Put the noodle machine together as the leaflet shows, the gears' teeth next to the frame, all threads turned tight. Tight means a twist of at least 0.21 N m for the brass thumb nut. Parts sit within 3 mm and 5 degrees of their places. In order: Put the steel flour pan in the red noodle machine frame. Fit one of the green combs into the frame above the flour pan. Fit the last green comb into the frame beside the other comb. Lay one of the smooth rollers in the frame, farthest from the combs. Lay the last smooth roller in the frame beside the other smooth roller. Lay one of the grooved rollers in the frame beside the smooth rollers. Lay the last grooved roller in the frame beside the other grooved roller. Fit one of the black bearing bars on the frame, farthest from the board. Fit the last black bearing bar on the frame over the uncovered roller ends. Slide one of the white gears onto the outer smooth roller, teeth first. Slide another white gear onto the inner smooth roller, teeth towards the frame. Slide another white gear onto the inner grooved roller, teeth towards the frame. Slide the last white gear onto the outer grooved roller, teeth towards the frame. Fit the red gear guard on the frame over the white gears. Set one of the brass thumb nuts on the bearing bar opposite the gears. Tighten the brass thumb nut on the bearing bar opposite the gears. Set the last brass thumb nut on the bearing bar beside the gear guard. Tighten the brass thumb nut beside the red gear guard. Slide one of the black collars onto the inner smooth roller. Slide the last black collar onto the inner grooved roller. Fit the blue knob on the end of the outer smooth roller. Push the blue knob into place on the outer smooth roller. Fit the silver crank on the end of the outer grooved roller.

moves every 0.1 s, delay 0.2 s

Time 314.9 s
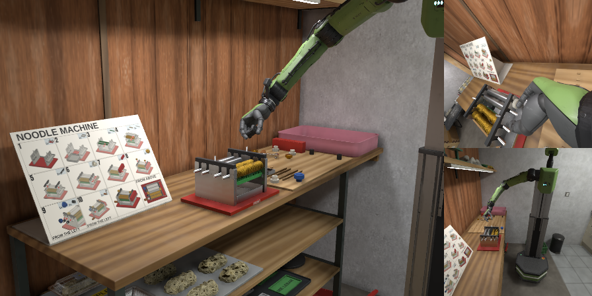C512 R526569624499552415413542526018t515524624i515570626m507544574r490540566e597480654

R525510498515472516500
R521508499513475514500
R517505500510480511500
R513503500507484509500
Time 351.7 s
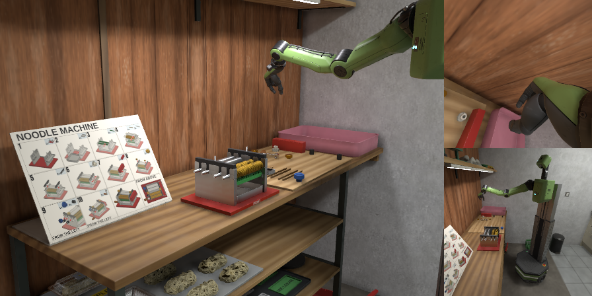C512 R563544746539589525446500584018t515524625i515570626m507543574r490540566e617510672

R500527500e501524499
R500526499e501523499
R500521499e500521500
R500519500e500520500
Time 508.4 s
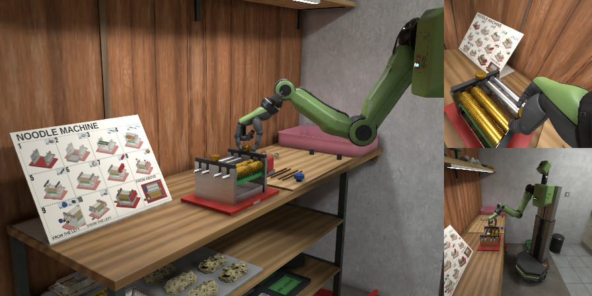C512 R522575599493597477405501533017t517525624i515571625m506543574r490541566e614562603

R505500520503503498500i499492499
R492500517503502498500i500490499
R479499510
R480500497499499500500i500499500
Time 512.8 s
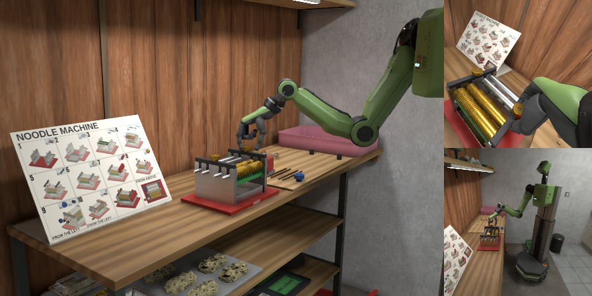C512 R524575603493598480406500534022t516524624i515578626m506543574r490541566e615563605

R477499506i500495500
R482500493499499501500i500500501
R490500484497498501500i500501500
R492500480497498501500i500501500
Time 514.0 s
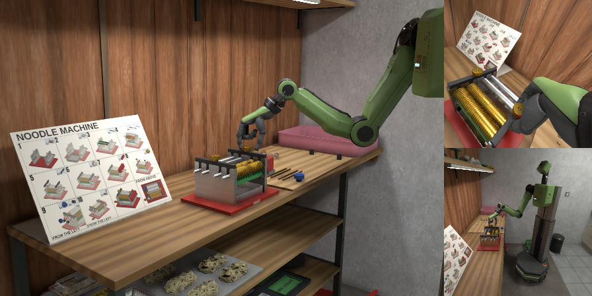C512 R524575603493598480406500534022t516524625i515578626m506543574r490541566e615563605

R477499506i500495499
R482500493499499500500i500499500
R492500488498498501500i500502501
R497500492t504505500
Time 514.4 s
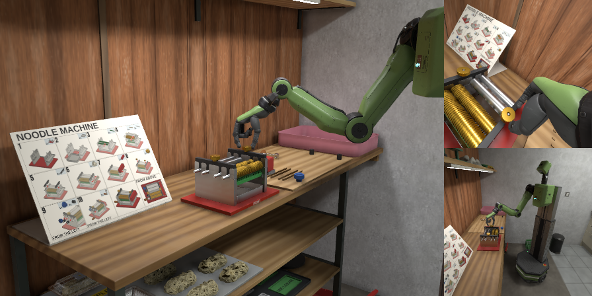C512 R519575608494598482407501536021t513520625i515569625m506543574r490541566e612560608

Rt507508500
R498500498t508509500
R498500498t509510499
R498500498t510511499
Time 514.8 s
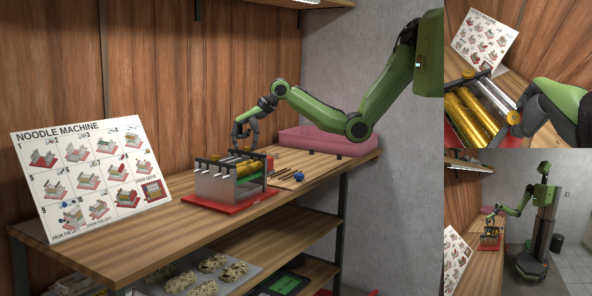C512 R518575606493598481406500534025t509517625i515571626m506543574r490541566e611560607

R495500494499500500500t511512498
R492500486498499501500t511513498
R501500483497498501500t511515498
R517500486498499501500t506514498
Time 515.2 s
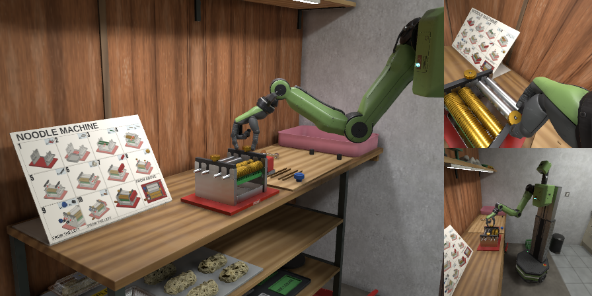C512 R518575605494598480406501534026t511517625i515571626m506543574r490541566e611560606

R523500497t498500500
R516499510501502500500t494494501
R509500518503502499500t494493501
R508501521504502498500i499494499
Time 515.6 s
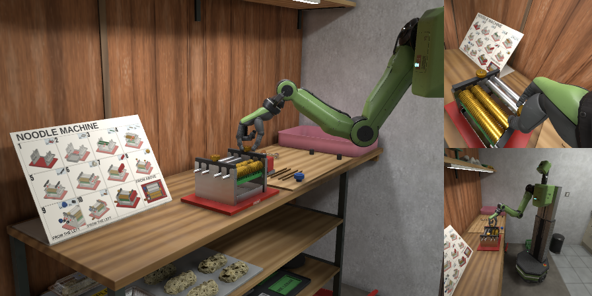C512 R523575600492597478405500533015t520529623i516574626m506543574r490541566e615562603

R499501520503503498500i499490498
R484500516i500490498
R478499503i500497499
R483500490499498500500i500501500
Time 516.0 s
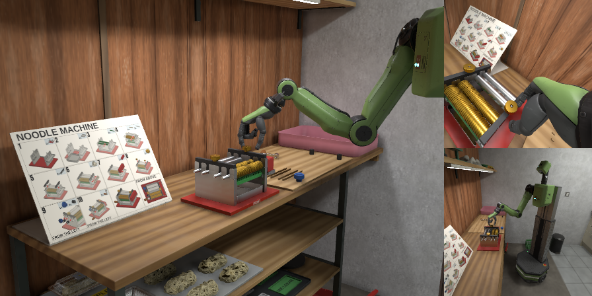C512 R524576607494598482406501535019t516524624i515572626m506543574r490541566e616562608

R490500482497497501500i500502501
R492500480497498502500
R502500481497498502500t510508500
R516500485498499501500t508510500
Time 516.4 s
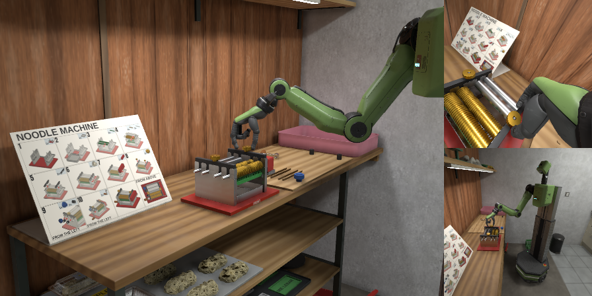C512 R518575605494598480406501534025t507517624i515570625m506543574r490541566e610559606

R522501497499500500500t503505500
R516499511501502500500t499500500
R509499518503502499500t498498500
R509501520504502498500t498498500i499494499
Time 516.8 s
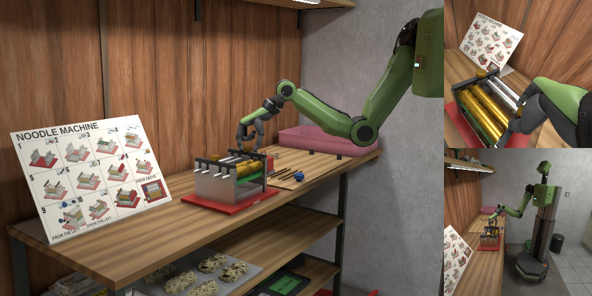C512 R523575600493597478405500533019t518525624i516574626m506543574r490541566e615562603

R499501519503502498500i499491498
R483500515502502499500i500490498
R478499504500501500500i500496499
R485501490498499501500i500500501
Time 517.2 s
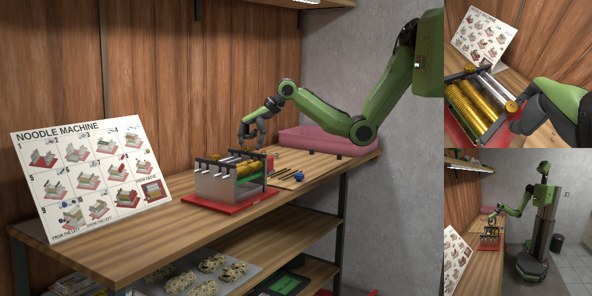C512 R523575608494598482406501535019t515523624i515571625m506543574r490541566e616562608

R491500483497498501500i500502501
R493499482497498501500t505505500
R500500489t509508500
R509500501501500501500t507510500
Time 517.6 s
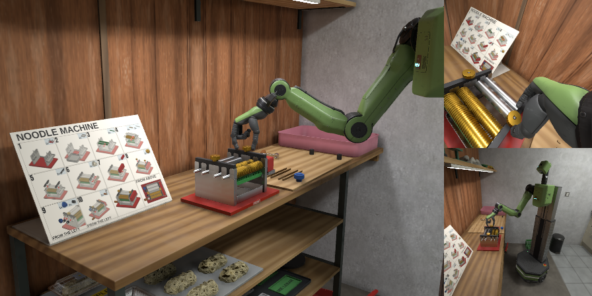C512 R518575604494598479406501534026t509516624i515571625m506543574r490541566e611560606

R513500507501501500500t504508499
Rt501505499
R502500501500500500500
Rt499501500
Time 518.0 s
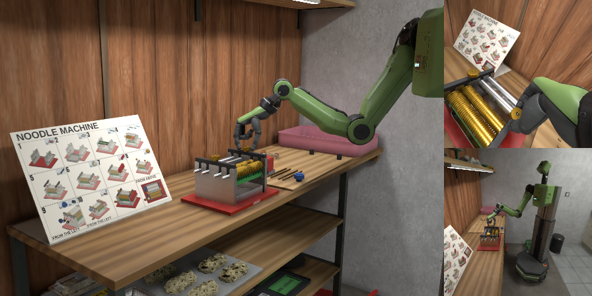C512 R521575604493598480406501534017t518525624i515571625m506543574r490541566e613561606

Rt498500500
Rt498500500
Rt498500500
R500500499t498499500
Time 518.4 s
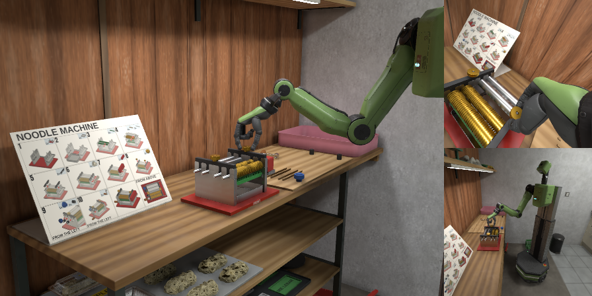C512 R521575604493598480406500534017t517525624i515571625m506543574r490541566e613561606

Rt499502500i500498500
R500500498t499504500i500495500
R500500499t500504500i500495500
Rt500499500i500495500
